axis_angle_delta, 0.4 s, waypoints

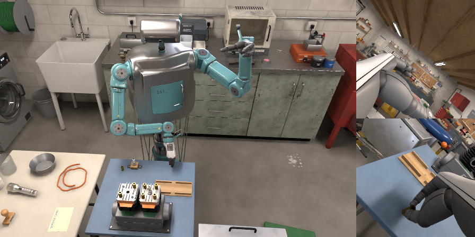R 334 -53 791, 0 1 -100, 96 -28 0, 1, tips 15 35 124, 16 59 125, 7 44 68. L 512 152 1552, 27 -96 5, -92 -28 -27, 96, tips 15 12 123, 21 -106 124, 4 -106 125. Base. Camera 1383 -418 2015, -73 28 -62, 36 93 0

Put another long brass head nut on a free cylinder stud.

right position: 1.1 -1.8 3.8; rotation: 0.02 -0.07 1.00 0.5; gripper: 0.0; thumb: 0.1 1.3 -0.5; index: 0.2 -1.3 -0.5; middle: 0.0 0.0 -0.4
base: 0.0 0.0 0.0
